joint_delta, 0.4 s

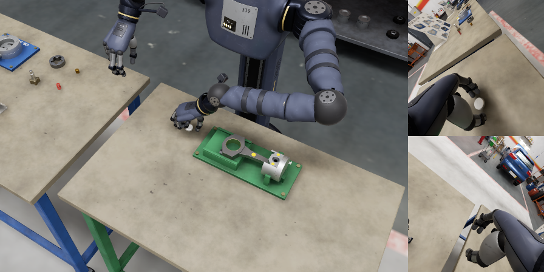R joints 102 55 -78 126 -106 90 -113, 474 -182 243, 0 0 -100, 100 5 0, 42, tips 15 19 124, 24 75 125, 6 75 125, -10 40 66, -21 39 60. L joints 85 35 -105 117 70 -40 14, 413 -5 18, 0 0 -100, -25 97 0, 42, tips 15 -19 125, 24 -76 125, 6 -76 126, -10 -40 66, -21 -39 59. Torso joints 667. Camera 1150 518 1089, -53 -33 -78, -54 84 0

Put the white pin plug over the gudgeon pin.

R500500500500500500500501t500500500i500500500m500500500r500500500l500500500 L498500499500497501501489t500494500i500505500m500505500r500500500l500500500
